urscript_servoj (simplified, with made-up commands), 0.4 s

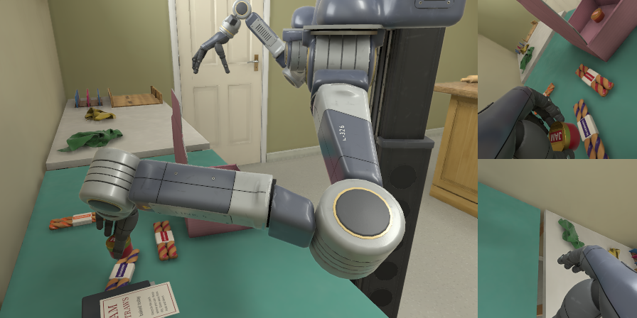R joints 91 76 -45 100 81 -99 -1, 382 -469 357, 0 0 -100, 100 0 0, 96, tips 15 -12 123, 21 106 124, 4 106 125, -13 107 122, -28 104 102. L joints 79 58 -83 88 100 -70 -84, 469 278 125, 29 -11 -95, -17 97 -16, 38, tips 15 -15 124, 21 -68 126, 4 -69 126, -12 -62 121, -28 -64 109. Torso joints 592. Base. Camera 226 802 485, 4 -94 -35, -100 -4 0
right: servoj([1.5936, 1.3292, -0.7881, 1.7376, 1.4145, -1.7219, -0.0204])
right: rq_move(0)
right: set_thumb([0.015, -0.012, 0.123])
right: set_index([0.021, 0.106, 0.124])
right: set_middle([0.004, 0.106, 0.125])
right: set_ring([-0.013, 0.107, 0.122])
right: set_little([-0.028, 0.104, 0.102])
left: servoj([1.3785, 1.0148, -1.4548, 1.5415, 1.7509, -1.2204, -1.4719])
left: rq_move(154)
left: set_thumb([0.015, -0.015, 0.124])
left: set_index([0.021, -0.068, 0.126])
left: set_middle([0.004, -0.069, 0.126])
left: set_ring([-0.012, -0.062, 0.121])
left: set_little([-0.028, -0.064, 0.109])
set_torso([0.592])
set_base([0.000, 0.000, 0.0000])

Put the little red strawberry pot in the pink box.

right: servoj([1.5934, 1.3277, -0.7896, 1.7380, 1.4129, -1.7207, -0.0208])
left: servoj([1.5058, 1.0003, -1.4556, 1.6318, 1.9361, -1.4784, -1.6573])
left: rq_move(192)
left: set_thumb([0.015, -0.022, 0.124])
left: set_index([0.021, -0.066, 0.125])
left: set_middle([0.004, -0.067, 0.125])
left: set_ring([-0.012, -0.063, 0.121])
set_base([0.000, 0.000, 0.0001])
